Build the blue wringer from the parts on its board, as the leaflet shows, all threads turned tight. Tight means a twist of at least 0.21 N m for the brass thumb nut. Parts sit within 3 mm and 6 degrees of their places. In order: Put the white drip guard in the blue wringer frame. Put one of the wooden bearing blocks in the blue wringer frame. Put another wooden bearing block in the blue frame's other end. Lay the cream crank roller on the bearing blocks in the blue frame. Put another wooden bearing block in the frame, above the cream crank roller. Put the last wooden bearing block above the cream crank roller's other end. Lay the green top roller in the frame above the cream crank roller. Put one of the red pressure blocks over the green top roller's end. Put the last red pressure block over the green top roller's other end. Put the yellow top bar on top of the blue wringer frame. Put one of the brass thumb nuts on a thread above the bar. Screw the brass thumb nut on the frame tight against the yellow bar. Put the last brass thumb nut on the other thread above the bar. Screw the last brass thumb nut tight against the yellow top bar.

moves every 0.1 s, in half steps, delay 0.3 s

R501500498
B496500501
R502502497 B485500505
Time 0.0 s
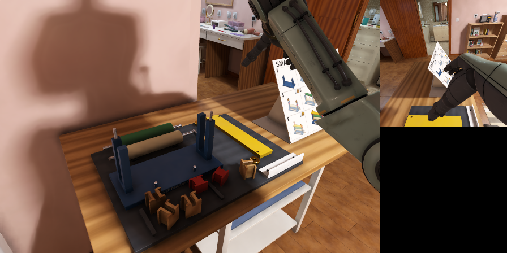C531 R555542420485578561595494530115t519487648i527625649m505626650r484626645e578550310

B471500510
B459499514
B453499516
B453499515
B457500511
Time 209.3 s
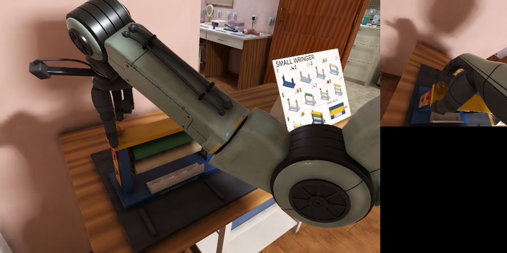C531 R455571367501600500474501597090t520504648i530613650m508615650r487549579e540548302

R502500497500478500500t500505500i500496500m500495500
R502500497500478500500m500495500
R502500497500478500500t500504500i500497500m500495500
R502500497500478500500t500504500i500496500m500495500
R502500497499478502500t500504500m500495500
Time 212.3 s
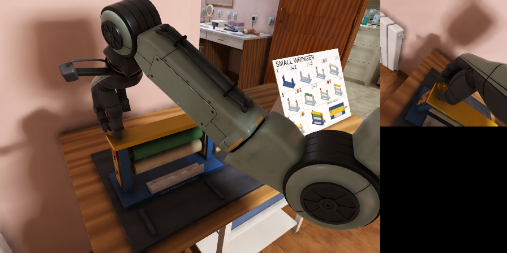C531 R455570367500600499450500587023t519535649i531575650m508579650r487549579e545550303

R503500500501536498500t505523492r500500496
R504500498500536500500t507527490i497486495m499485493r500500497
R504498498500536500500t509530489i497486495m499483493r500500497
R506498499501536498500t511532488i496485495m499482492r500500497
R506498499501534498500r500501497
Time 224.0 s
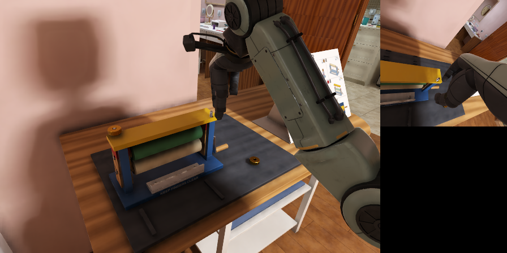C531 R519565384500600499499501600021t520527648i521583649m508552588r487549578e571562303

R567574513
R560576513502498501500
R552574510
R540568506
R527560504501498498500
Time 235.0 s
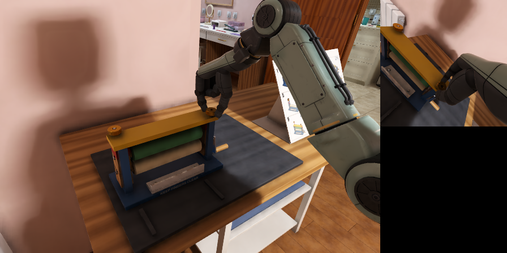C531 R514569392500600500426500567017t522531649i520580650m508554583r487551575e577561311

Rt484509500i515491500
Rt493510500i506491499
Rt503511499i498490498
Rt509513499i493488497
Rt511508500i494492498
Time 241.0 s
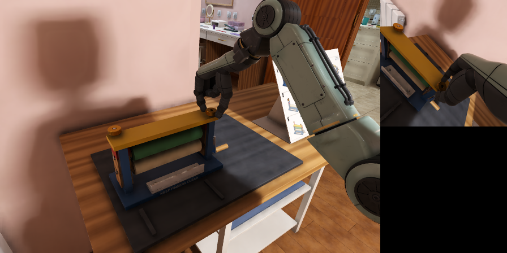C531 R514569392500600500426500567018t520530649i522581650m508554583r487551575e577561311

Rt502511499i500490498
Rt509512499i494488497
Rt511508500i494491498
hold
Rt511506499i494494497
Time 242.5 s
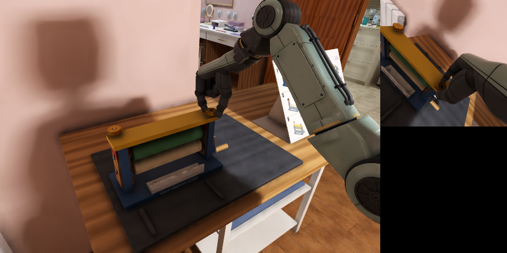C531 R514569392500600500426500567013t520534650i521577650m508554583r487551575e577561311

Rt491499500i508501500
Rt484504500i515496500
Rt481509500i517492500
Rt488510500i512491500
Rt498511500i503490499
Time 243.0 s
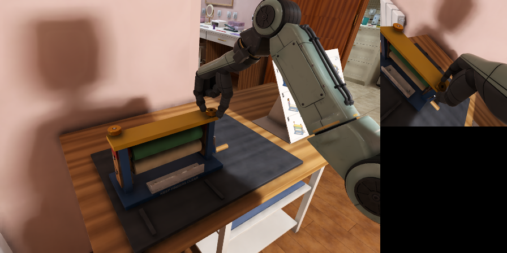C531 R514569392500600500426500567017t513531649i528581650m508554583r487551575e577561311

Rt507512499i496489497
Rt510512499i493488497
Rt510507500i494493498
Rt510506500
Rt511506499i494494497
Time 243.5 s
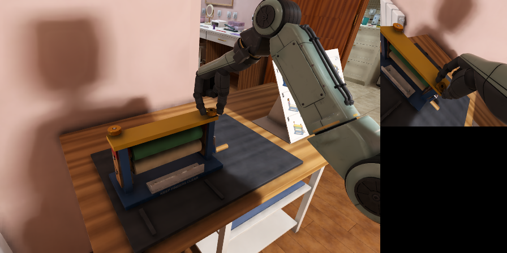C531 R514570392500600500426500567000t503542649i537569649m508554583r487551575e577561311

Rt512507498i493494497
Rt513507497i492494496
Rt514508497i492493497
Rt514510497i493492497
Rt512512497i494490497
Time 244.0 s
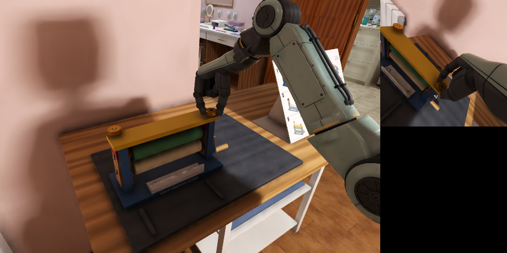C531 R514569392500600500426500567007t508538649i532573650m508554583r487551575e577561311

Rt510513497
Rt504500499i497502500
Rt503497499i499505500
Rt501496500
Rt494498500i505503500
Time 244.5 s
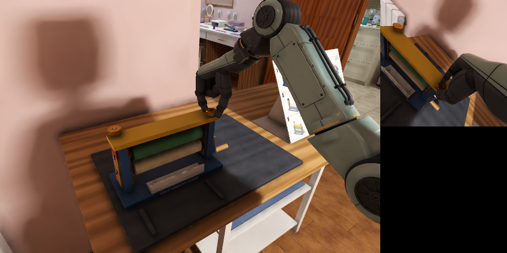C531 R514570392500600500426500567012t520534650i521577650m508554583r487551575e577561311

Rt486502500i513498500
Rt481507500i517493500
Rt484509500i515491500
Rt493510500i506491499
Rt503512499i498490498
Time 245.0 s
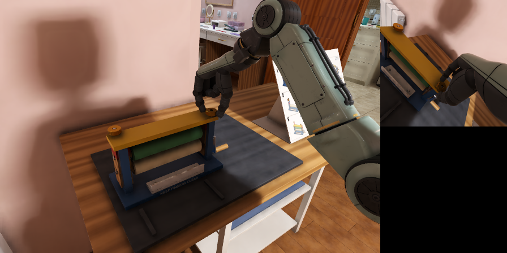C531 R514569392500600500426500567015t509532649i532579650m508554583r487551575e577561311

Rt509513499i493488497
Rt511508500i494492498
hold
Rt512506499i495494497
Rt512506498i494494497
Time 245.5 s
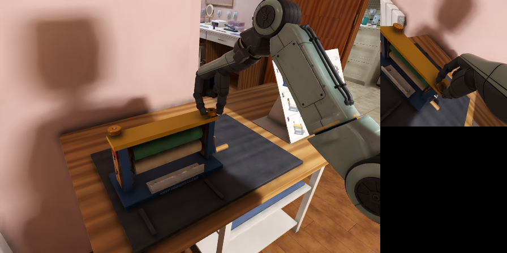C531 R514569392500600500426500567001t503542649i536570650m508554583r487551575e577561311

Rt513507498i492494497
Rt514508497i492493497
Rt514509497i492492497
Rt513511497i493491497
Rt511512497
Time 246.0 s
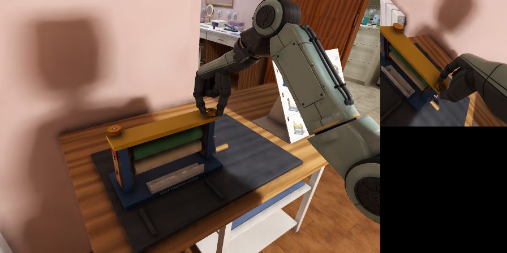C531 R514570392500600500426500567009t510536649i529575650m508554583r487551575e577561311

Rt506501499i497501500
Rt504498499i499504500
Rt502497499i499505500
Rt497497500i502503500
Rt489500500i510500500
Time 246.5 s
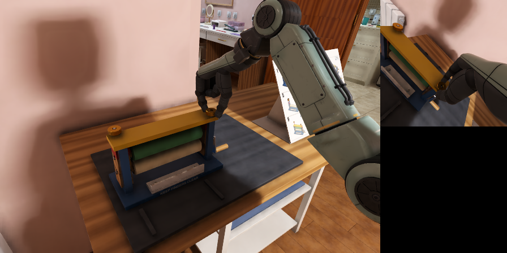C531 R514569392500600500426500567015t521532649i520579650m508554583r487551575e577561311

R501502498t482505500i516495500
Rt482509500i517491500
Rt490510500i510491499
Rt500511499i501490498
Rt508512499i495489497
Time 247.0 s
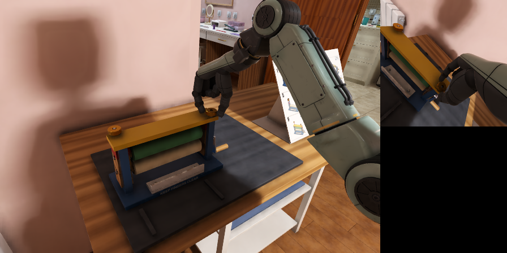C531 R514570392500600500426500567014t508533649i533579651m508554583r487551575e577561311

Rt509512499i493489497
Rt510507500i495493498
Rt510506500i494494498
Rt512506499i494494498
Rt513507498i493494497
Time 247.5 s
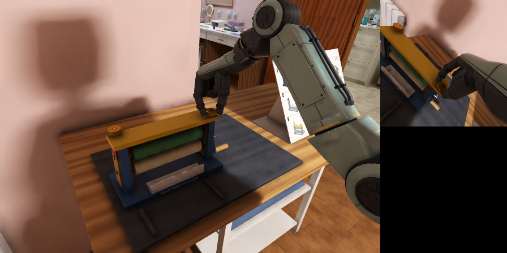C531 R514570392500600500426500567001t503542649i536569650m508554583r487551575e577561311

Rt514508498i493494497
Rt514509497i492493497
Rt514510497i493492497
Rt512512497i494490497
Rt510513496i497490497
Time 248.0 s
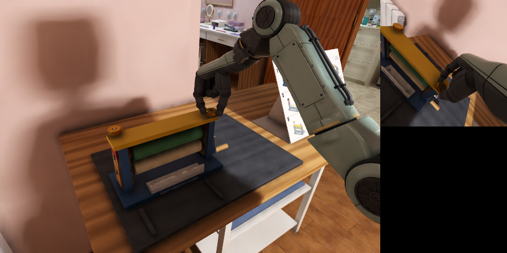C531 R514570392500600500426500567010t512535650i528575650m508554583r487551575e577561311

Rt504499499i497503500
Rt503497499i499505500
Rt500497500
Rt493499500i506502500
Rt485503500i514497500
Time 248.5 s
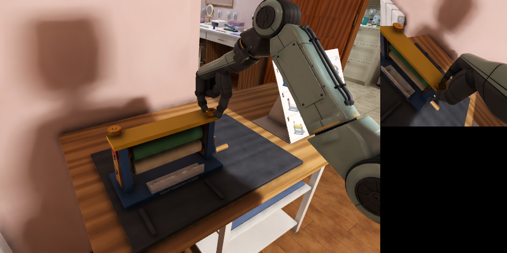C531 R514570392500600500426500567015t521532649i520579650m508554583r487551575e577561311

Rt481508500i518493500
Rt486510500i514491500
Rt495510500i504491499
Rt505512499i496489497
Rt510512499i493488497
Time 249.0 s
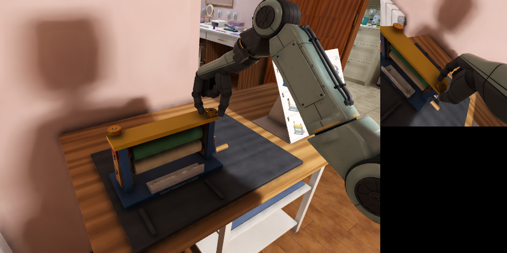C531 R514570392500600500426500567009t502536649i538575650m508554583r487551575e577561311

Rt511508500i495492498
Rt511506500i495493498
Rt511506499i494494497
Rt512506498i493494497
Rt513507497i492494496
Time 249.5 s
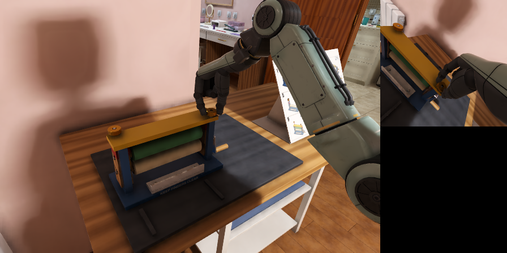C531 R514570392500600500426500567002t504541650i536570650m508554583r487551575e577561311

Rt514508497i492493497
Rt514510497i493492497
Rt513512497i494491497
Rt511513497
Rt505501499i497502500
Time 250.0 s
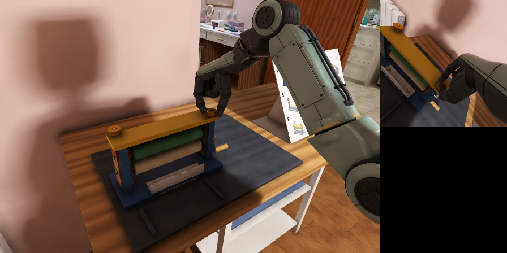C531 R514570392500600500426500567010t512535649i527575650m508554583r487551575e577561311

Rt504498499i499504500
Rt502497499i499505500
Rt496498500i503503500
Rt488501500i511500500
Rt482506500i517494500
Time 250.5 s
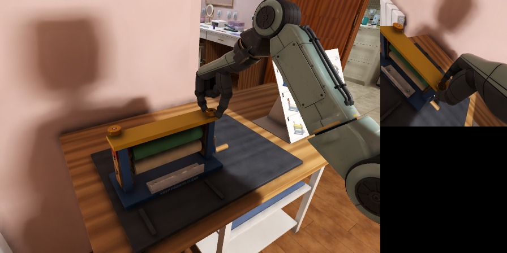C531 R514570392500600500426500567016t521532649i520579650m508554583r487551575e577561311

Rt483509500i516491500
Rt491510500i508490499
Rt501511500i499490499
Rt509512499i494488497
Rt511508500i494491498
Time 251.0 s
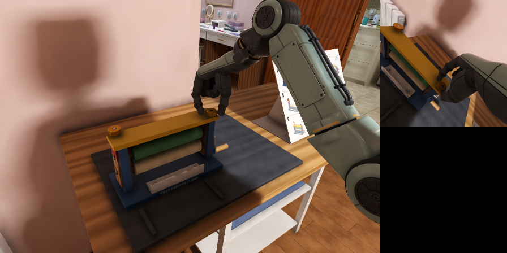C531 R514570392500600500426500567007t501538649i539573650m508554583r487551575e577561311

Ri495493498
Rt511506499i495494497
Rt512507499i494494497
Rt513507498i493494497
Rt514508497i492494497
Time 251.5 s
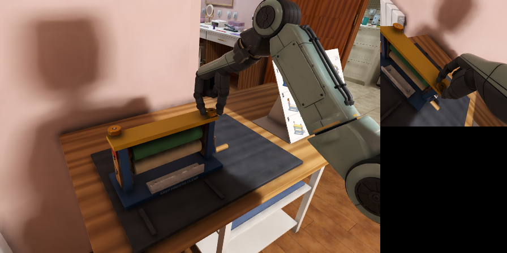C531 R514570392500600500426500567003t505540649i535570650m508554583r487551575e577561311

Rt514509497i492493497
Rt514511497i493491497
Rt512512497i495490497
Rt507501499i496501500
Rt504499499i498503500
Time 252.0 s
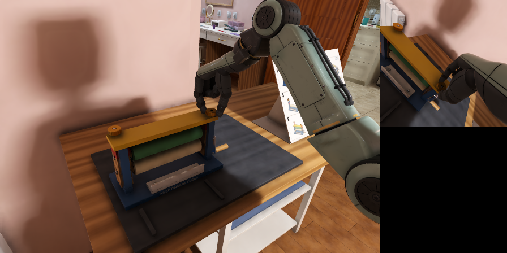C531 R514570392500600500426500567012t515534649i525576650m508554583r487551575e577561311

Rt503497499i499505500
Rt499498500i501504500
Rt491499500i508501500
Rt483504500i515496500
Rt481509500i517491500
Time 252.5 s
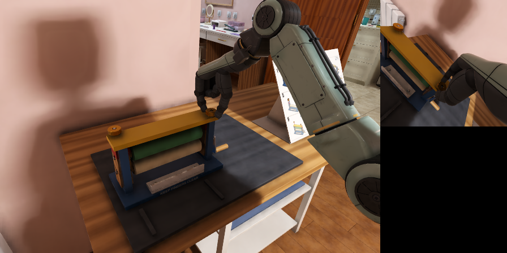C531 R514570392500600500426500567017t522531649i520580650m508554583r487551575e577561311

Rt487510500i511491499
Rt498511500i503490499
Rt507512499i496489497
Rt510512499i493488497
Rt511507500i495493498
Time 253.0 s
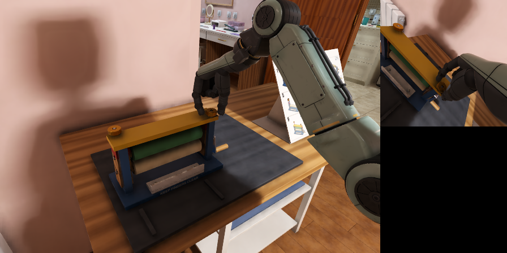C531 R514570392500600500426500567006t501538649i539573650m508554583r487551575e577561311

Ri495494498
Rt512506499i494494497
Rt513506498i493494497
Rt514507497i492494497
Rt514508497i492493497
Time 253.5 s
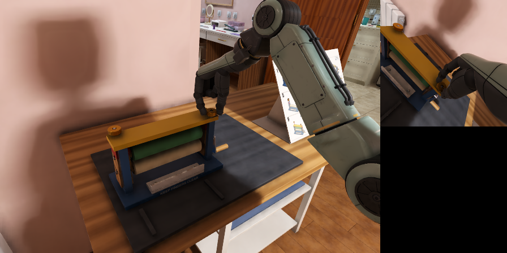C531 R514570392500600500426500567002t505540650i536570650m508554583r487551575e577561311

Rt514510497i492492497
Rt513512497i494491497
hold
Rt505500499i498502500
R501500496t503497499i499505500
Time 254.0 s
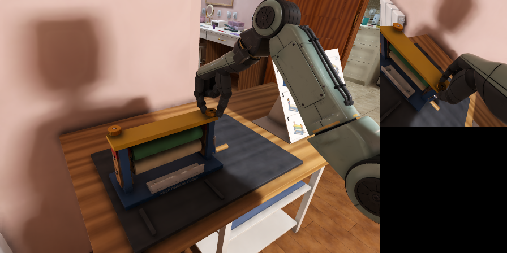C531 R514570392500600500426500567012t515534649i524576650m508554583r487551575e577561311

Rt501497499
Rt495498500i505503500
Rt486502500i512498500
Rt481507500i517493500
Rt484510500i515491500
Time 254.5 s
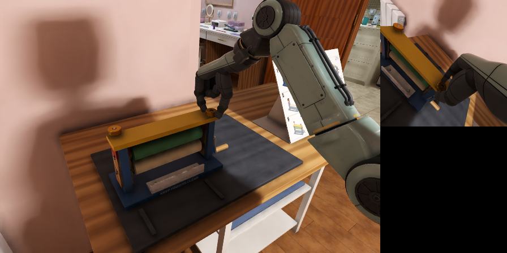C531 R514570392500600500426500567018t520530649i521581650m508554583r487551575e577561311

Rt493510500i506491499
Rt504512500i498489498
Rt509512499i493488497
Rt511508500i494492498
hold
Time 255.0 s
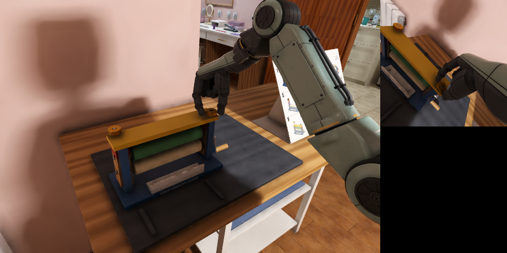C531 R514570392500600500426500567002t502541649i538570650m508554583r487551575e577561311

Rt511506499i494494497
Rt512506498i494494497
Rt514507498i493494497
Rt514508497i492493497
Rt514509497i492492497
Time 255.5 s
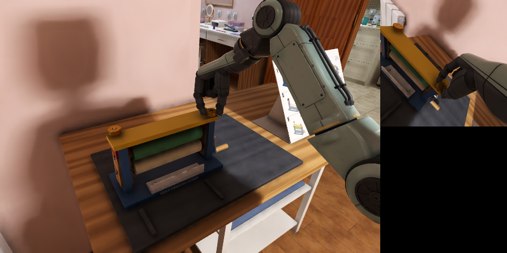C531 R514570392500600500426500567005t506539649i533572650m508554583r487551575e577561311

Rt514511497i493491497
hold
Rt506501500i497501500
Rt502498499i498504500
Rt502496499i499505500
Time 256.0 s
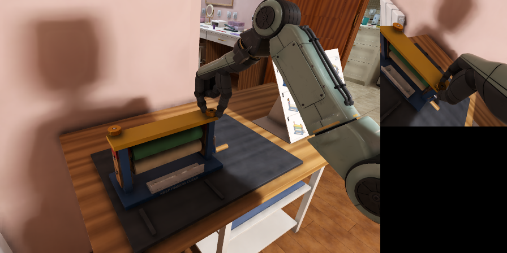C531 R514570392500600500426500567012t518533649i523577650m508554583r487551575e577561311

Rt497497499i502503499
Rt490500500i510500500
Rt482505500i516495500
Rt482510500i517492500
Rt489510500i509491499
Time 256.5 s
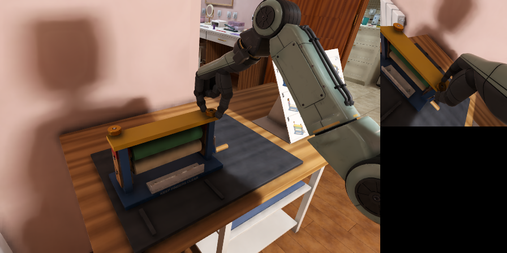C531 R514570392500600500426500567018t520530649i522581650m508554583r487551575e577561311

Rt500511500i501490499
Rt508512499i495488497
Rt510512499i494489497
Rt510507500i494493498
Rt511506500
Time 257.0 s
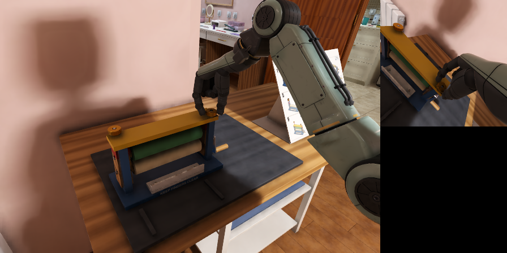C531 R514570392500600500426500567002t502541649i538570650m508554583r487551575e577561311

Rt511506498i493494497
R501502498t513507498i493494497
Rt514508497i492493496
Rt514509497i492492497
Rt513511497i492491497
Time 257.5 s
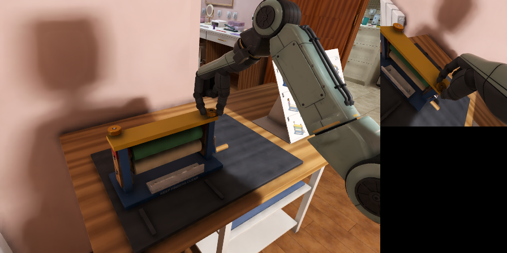C531 R514570392500600500426500567005t506538649i534572650m508554583r487551575e577561311

Rt511512497
Rt509513497
Rt504499499i499502500
Rt502496499i499505500
Rt500496500i500505500
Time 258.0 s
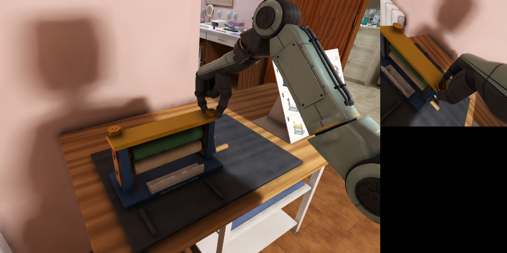C531 R514570392500600500426500567012t519534650i521577650m508554583r487551575e577561311

Rt492498500i506503500
Rt485503500i514498500
Rt481508500i517492500
Rt486510500i513490500
Rt495511500i504490499
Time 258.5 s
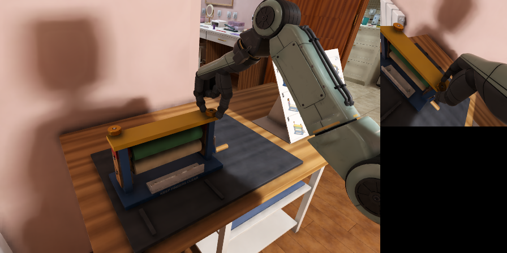C531 R514570392500600500426500567018t514530649i527581650m508554583r487551575e577561311

Rt505512499i497489498
Rt509512499i493489497
Rt511508500i495492498
Rt511506499i495493497
Rt511506499i494493497
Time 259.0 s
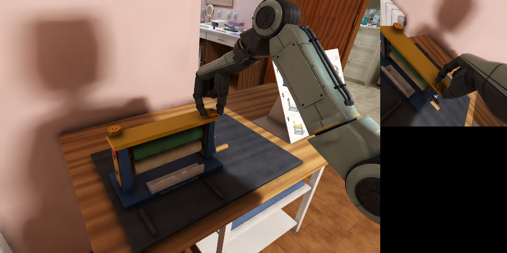C531 R514570392500600500426500567000t503542649i537569650m508554583r487551575e577561311

Rt512507498i493494497
Rt513507498i492494497
Rt514508497i492493496
Rt514510497i492492497
Rt513511497i494490497
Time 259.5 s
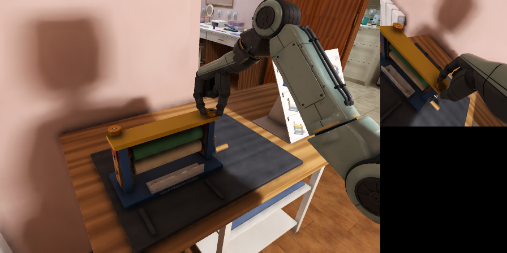C531 R514570392500600500426500567007t509537649i531574650m508554583r487551575e577561311

hold
Rt505500499i498501500
Rt503497499i499504500
Rt502496500i499505500
Rt496498500i503503500
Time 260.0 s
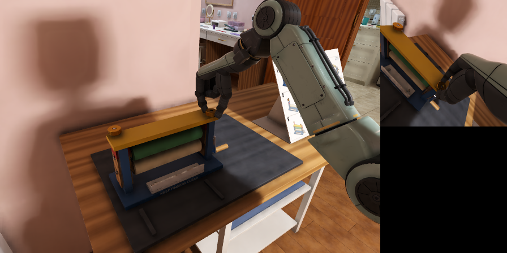C531 R514570392500600500426500567013t520534649i521577650m508554583r487551575e577561311

Rt487501500i510500500
Rt481506500i516494500
Rt482509500i516491500
Rt492510500i509491499
Rt502512499i500490498
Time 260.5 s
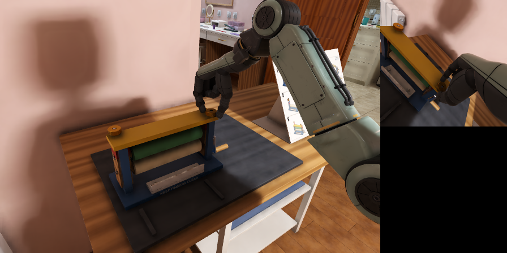C531 R514570392500600500426500567017t514531649i527581650m508554583r487551575e577561311

Rt509513499i494488497
Rt511508500i494491498
Ri495493498
Rt511506499i494494497
Rt511507498i493494497
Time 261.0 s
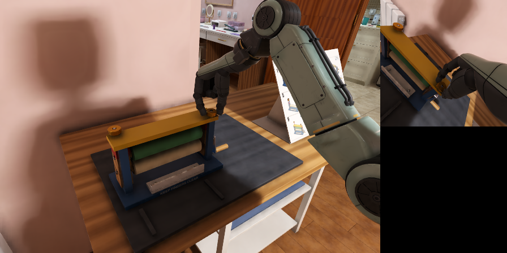C531 R514570392500600500426500567001t503542649i537569650m508554583r487551575e577561311

Rt513507498i493494497
Rt513508497i492493497
Rt513509497i492492497
Rt513511497i493491497
Rt511512497i495490497
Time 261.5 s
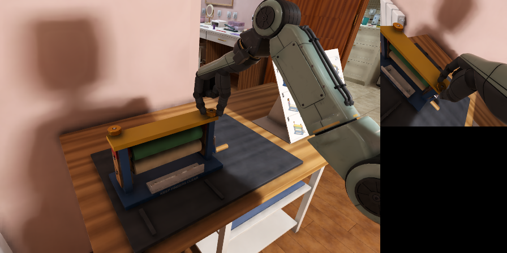C531 R514570392500600500426500567008t509537649i531573650m508554583r487551575e577561311

Rt506501500i496501500
Rt504499499i498503500
Rt502496499i499505500
Rt499497499i501504499
R501502498t491499500i508501500
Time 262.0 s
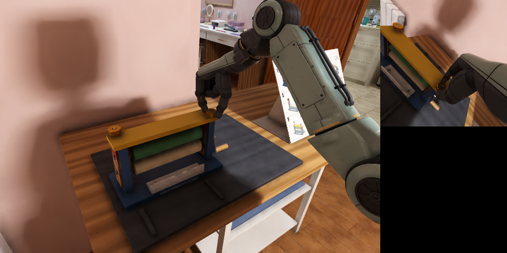C531 R514570392500600500426500567013t520533650i520578650m508554583r487551575e577561311

Rt484504500i515496500
Rt481509500i517492500
Rt488510500i512491500
Rt498511500i503491499
Rt507512499i496489498
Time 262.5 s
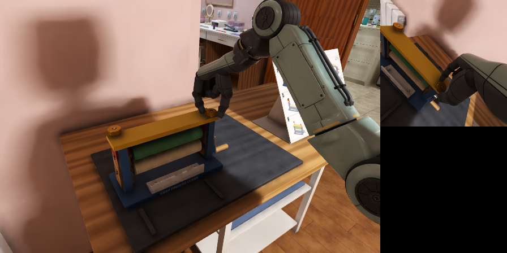C531 R514570392500600500426500567013t506533649i534578650m508554583r487551575e577561311

Rt510512499i493488497
Rt510507500i494492498
Rt510506499i494493497
Rt511506499i494494497
Rt512507498i493494496
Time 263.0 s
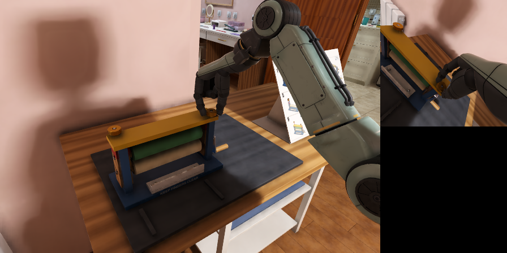C531 R514570392500600500426500567001t504542649i536570650m508554583r487551575e577561311

Rt513508498i492494497
Rt514508497i492493497
Rt514510497i493491497
Rt512512497i495490497
Rt510513496
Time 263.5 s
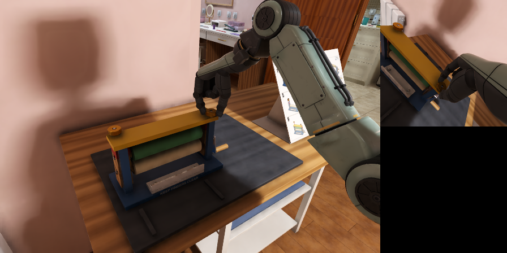C531 R514570392500600500426500567009t510536649i529575650m508554583r487551575e577561311

Rt504500499i498502500
Rt503497499i499505500
Rt501496500i499505500
Rt495498500i505503500
Rt486502500i512498500
